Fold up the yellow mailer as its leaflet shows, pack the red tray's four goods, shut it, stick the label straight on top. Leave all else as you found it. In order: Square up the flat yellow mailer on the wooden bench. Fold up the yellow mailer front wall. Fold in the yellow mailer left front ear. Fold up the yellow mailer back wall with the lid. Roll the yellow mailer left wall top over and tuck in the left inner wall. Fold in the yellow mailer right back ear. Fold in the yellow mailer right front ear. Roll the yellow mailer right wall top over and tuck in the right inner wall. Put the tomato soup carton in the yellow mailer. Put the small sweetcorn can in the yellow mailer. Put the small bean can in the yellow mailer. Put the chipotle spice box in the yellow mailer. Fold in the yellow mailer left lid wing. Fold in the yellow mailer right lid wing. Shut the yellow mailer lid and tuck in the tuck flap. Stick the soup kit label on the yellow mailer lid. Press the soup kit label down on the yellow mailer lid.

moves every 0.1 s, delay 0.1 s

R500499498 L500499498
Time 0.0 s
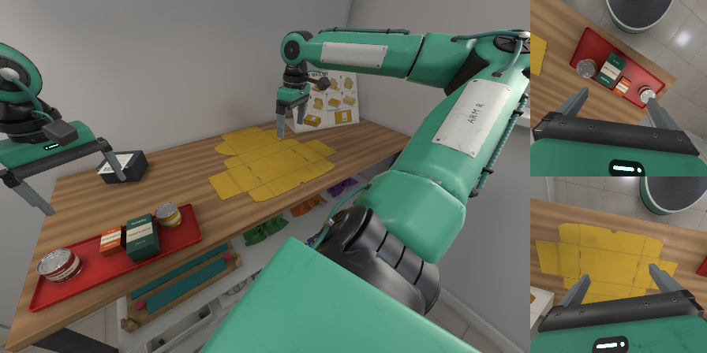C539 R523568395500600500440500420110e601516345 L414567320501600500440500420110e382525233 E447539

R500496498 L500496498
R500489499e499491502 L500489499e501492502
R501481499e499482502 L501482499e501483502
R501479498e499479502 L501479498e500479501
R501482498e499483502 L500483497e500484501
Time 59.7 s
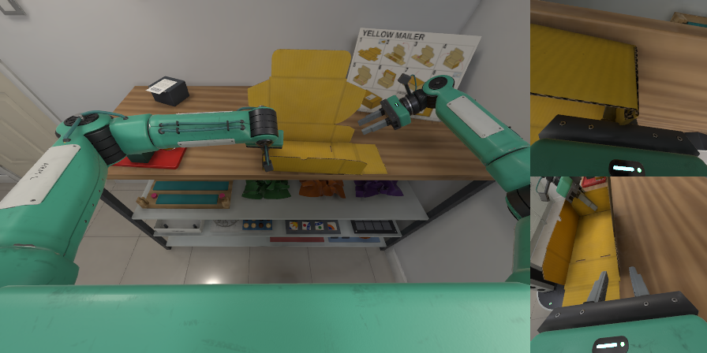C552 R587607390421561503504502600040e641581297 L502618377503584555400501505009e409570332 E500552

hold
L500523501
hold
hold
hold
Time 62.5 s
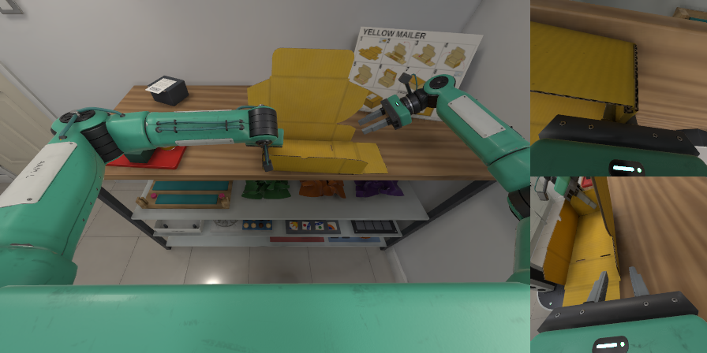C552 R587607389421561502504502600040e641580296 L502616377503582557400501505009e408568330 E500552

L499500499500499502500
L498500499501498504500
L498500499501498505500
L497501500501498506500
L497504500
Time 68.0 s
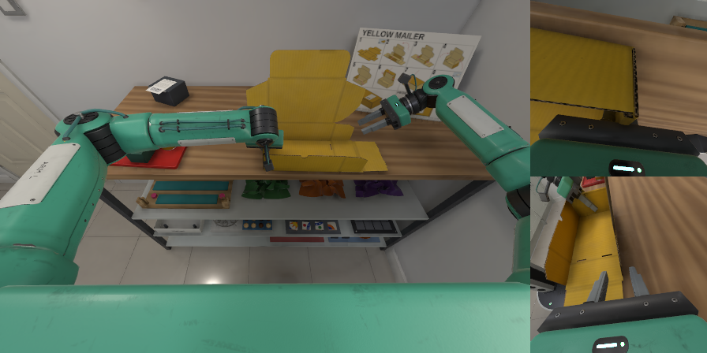C552 R587607390421561503504502600040e641581297 L502619377503585553400501504010e409569332 E500552

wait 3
R499501502511491500490 L498516502506500500490
R500502504522482499480 L498510502
R500503504526479499500 L498503501506499501500
R501501503526480500490 L498499501
R500502503526480500500 L499498501505499500500
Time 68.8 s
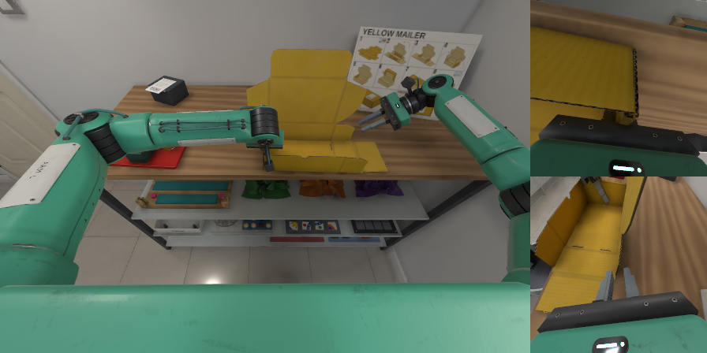C552 R587608391421561502480471594011e639582298 L502618376502584554400500503009e409569331 E500552

R500503503526479499490
R500504504526479499500e492502507
R500503504527480499500e494501507 L499501500
R500504504527480499500
R500505504526480500500
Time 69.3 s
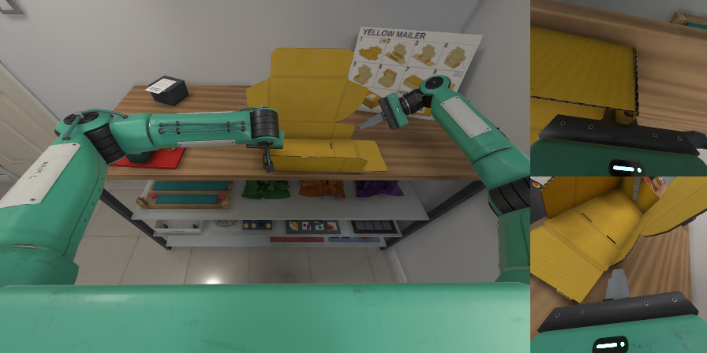C552 R588609393421562502449434555000e637584300 L502618376502583556400501502009e409569331 E500552

R498507506526480500500
R493508506525480499500
R482509503519485499500
R474508498513491500500
R481504484507496499500
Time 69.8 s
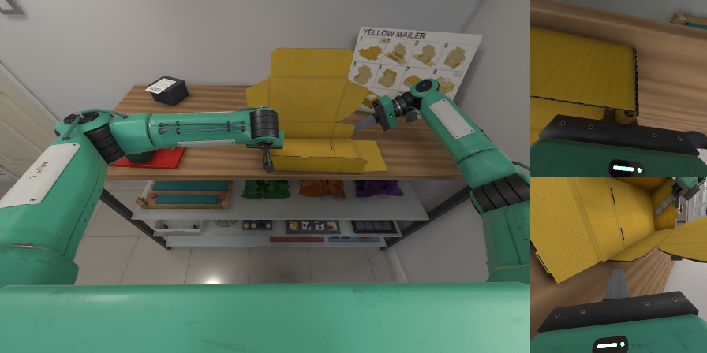C552 R583614396421561501439421505000e632588303 L502618376502583556400501502009e409569331 E500552

R493498472504501498500e522501474
R494496468504505497500
R487496469505507495500
R477496475506507495500
R471496482507508495500
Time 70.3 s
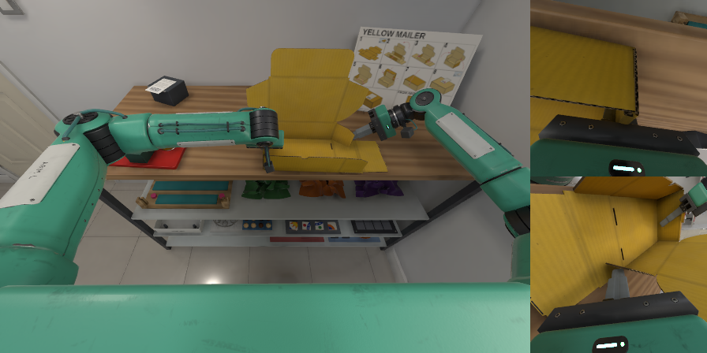C552 R576614382426566512434425501000e642589289 L502617376502583556400501503009e408569331 E500552

R468497489508508494500
R467497494508508493500
R467497502508508493500
R468498510508508494500
R473498518506506496500
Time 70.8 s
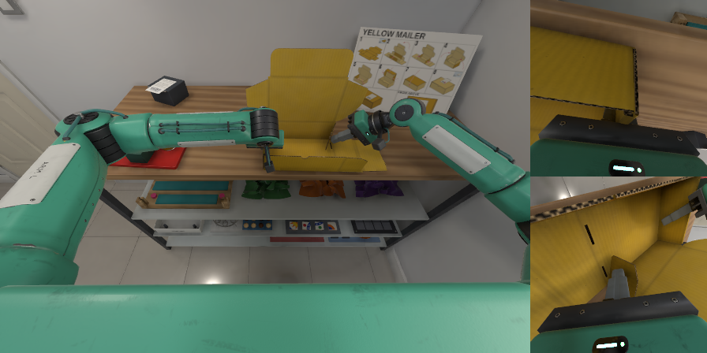C552 R559613380438571533425434501000e645588286 L502617376502583556400501502009e409569331 E500552

R480498523504503498500
R489499516
R498500502
R513502479
R526504463498499501500e527490465
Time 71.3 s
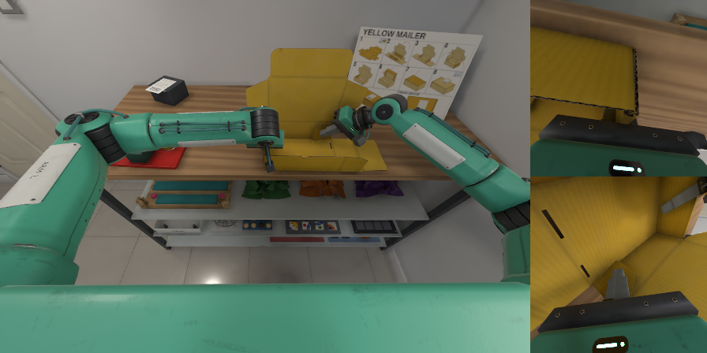C552 R553613386441571538423436501000e640590293 L502618376501583555400501502009e409569331 E500552

R534502464491496508500
R537499473484493515500
R539497477483490516500
R540497474487488513500
R542498468493487507500
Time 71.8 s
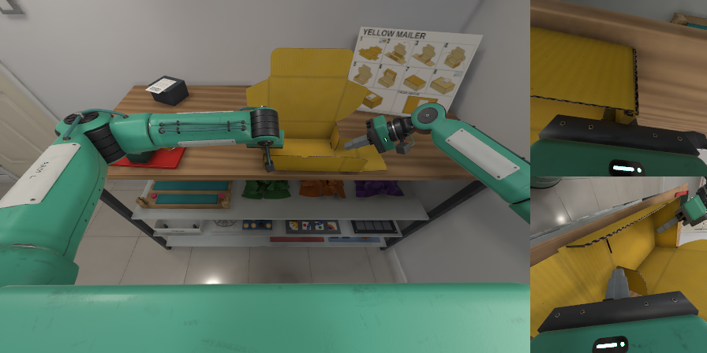C552 R572613370425564517436423508000e651586277 L502617376502583555400501502009e409569331 E500552

R541500462497487502500
R529501456499490500500
R513502453500494500500
R491503463
R475503480e502496495
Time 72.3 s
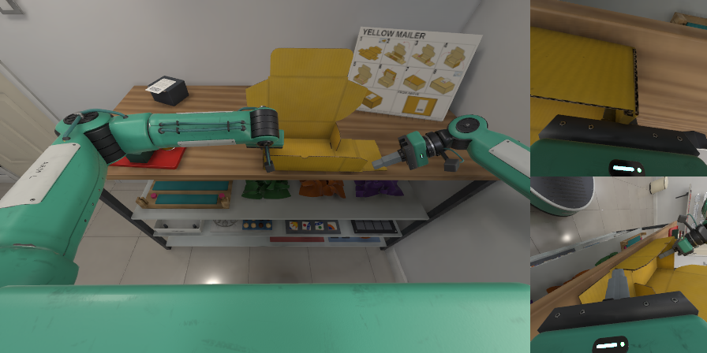C552 R587614348421562502438421500000e658578261 L502617377502583556400501502009e409569331 E500552

R478501505e494510514
R489498525e488518528
R491498532
R486498530
R477497523
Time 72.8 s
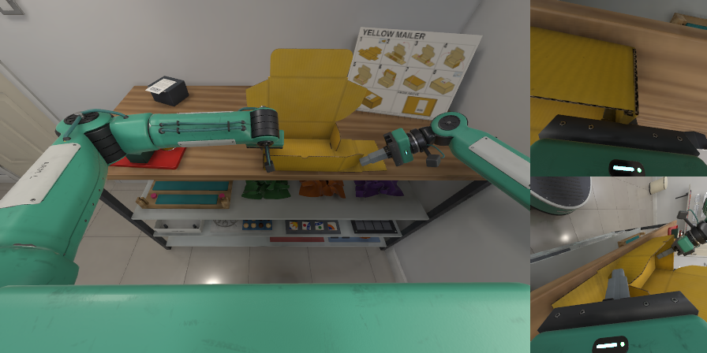C552 R578614356421561501439421501000e655582267 L502618376501583555400500502009e409569331 E500552

R471498517
R467498511
R465498506
R465499497
R468499489
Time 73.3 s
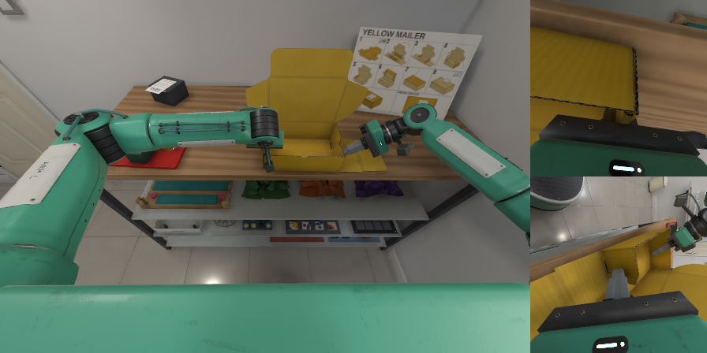C552 R562614363421562501438421500000e648589280 L502618376502583556400501502009e409569331 E500552

R474500480
R481500476
R489500483
R498499496
R515499515
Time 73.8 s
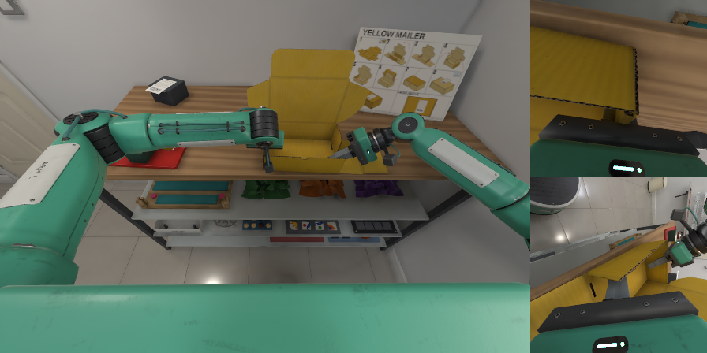C552 R552614355421562502438421500000e648591279 L502618376503583556400501504009e408569331 E500552

R533497530e496497510
R547494525e502491503
R554491511
R557487506
R556486507
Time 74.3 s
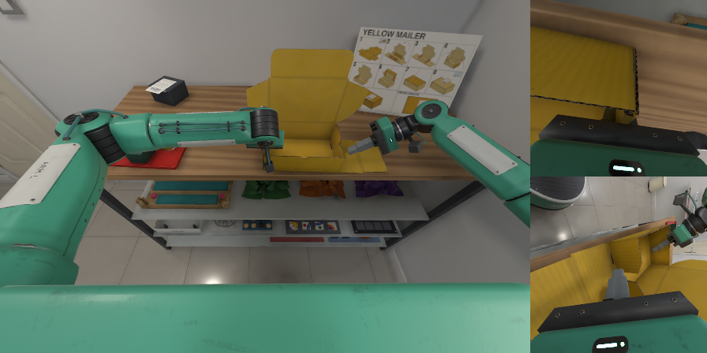C552 R574611365421561501439421500000e649587279 L502618376502583555400501503009e409569331 E500552

R556485509
R557485510500500499500
R556485510500500494500
R551486510499500489500
R531491506499500491500e498490510
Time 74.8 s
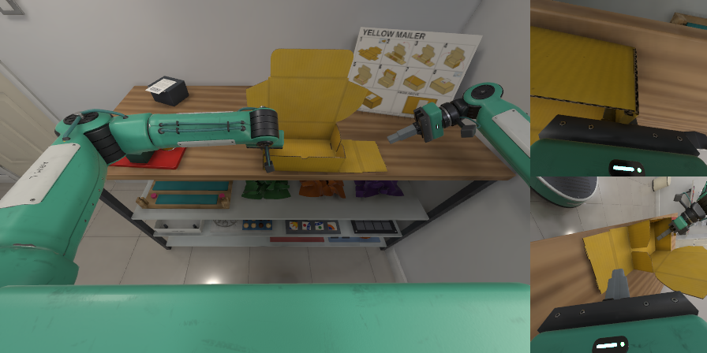C552 R605604370424565501435424500000e652582277 L502618376502583556400501503009e408569331 E500552

Re499495505
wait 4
R499499499
hold
hold
L498501500502499495500
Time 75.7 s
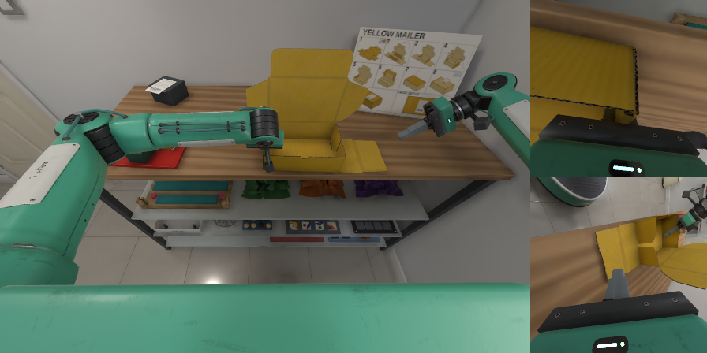C552 R610602371428569501431428501000e652579279 L502618376502583555400501503009e409569331 E500552

L497501500502499489500
R497499499 L497500500502500487500
L497500500502500487500
L497500500501500486500
R497500499 L497500500501500487500e482509490
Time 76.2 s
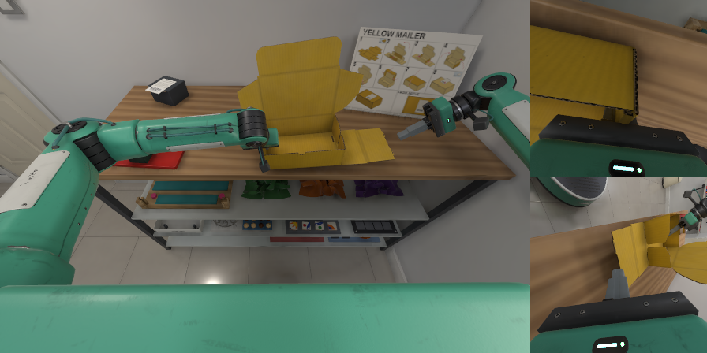C552 R610602371428569501431428501000e652579279 L501617376515581556402517502009e401574327 E500552

R486501499 L498500500501500492500
R475502499
R470503500
R471503500 L500500499501500500500
R477501499501500501500 L500500499502500505500
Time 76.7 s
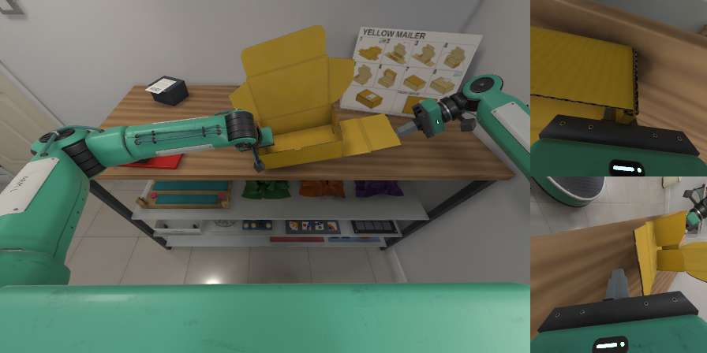C552 R601604371428570501430428501000e651580280 L500617377525579556404529502009e396576324 E500552

R484500498501500503500 L501501499502500510500
R489499498500500504500 L502502500501500513500
R489499498500500503500 L502502500501500513500
R489498498500500503500 L501502500502500513500
R488497498500500503510e499500502 L501502499502500513500
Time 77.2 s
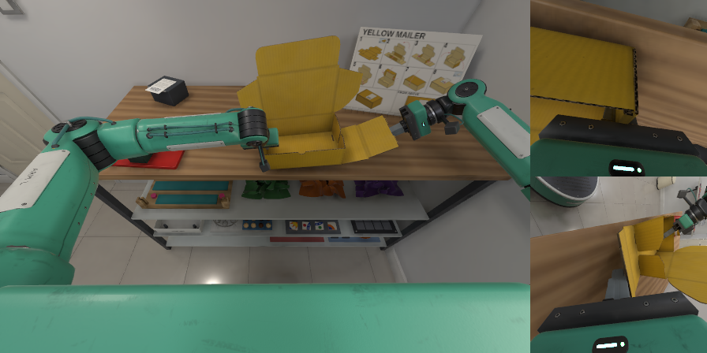C552 R593605371425566501434425501000e650583280 L501617377511582556401512502009e403572329 E500552

R483491498500500502508 L500502499502500509500
R477485498500500501515
R472486498
R469492499500500500526
R470498499
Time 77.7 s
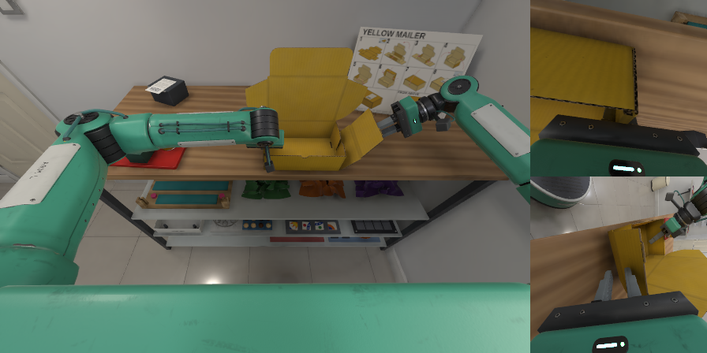C552 R583600371423564501436423501024e649583282 L502617377502583556400501502009e409569331 E500552

R474501499
R484501499
hold
R499500499
hold
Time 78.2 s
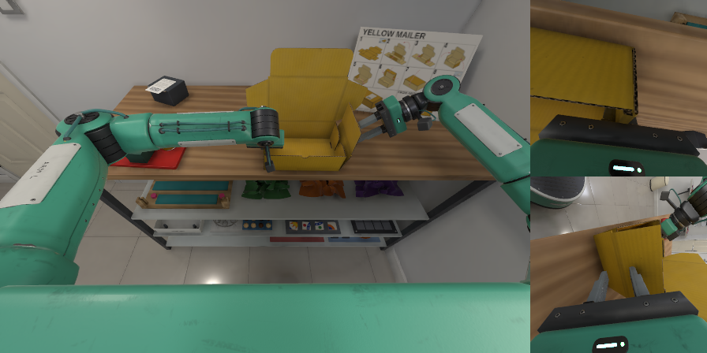C552 R573600371423564501436423501040e647585285 L502617376501583556400500502009e409569331 E500552

R498500499500500500506
R492501499
R485502500501500500505
R481503500
R481504499500501499500
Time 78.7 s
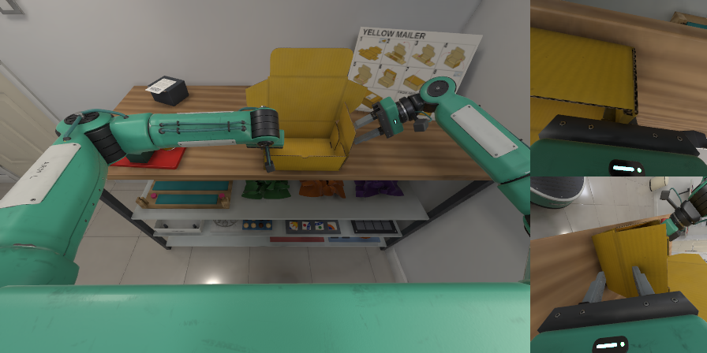C552 R570601371423564501436423501051e646586286 L502617376501583556400500502009e409569331 E500552

R483507499502503493500
R486508499506505487500
R489508499509507480500
R492508499511509475500
R495510502514509474500
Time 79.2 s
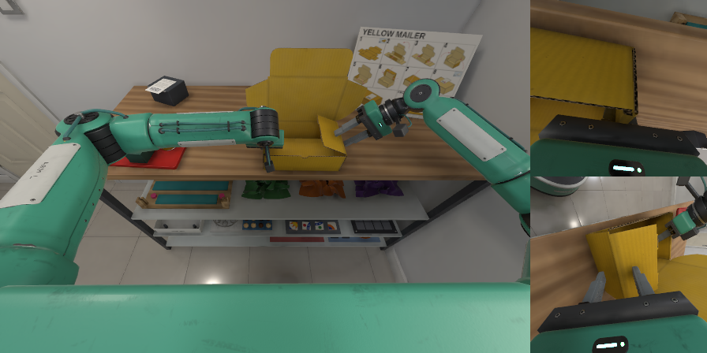C552 R563605371436576512424435500051e645584288 L502617376501583556400500502009e409569331 E500552

R498513504516509474495
R501514506517507474500
R503514507517506474495
R505516507518505474500
R507514507517504476495e491503511
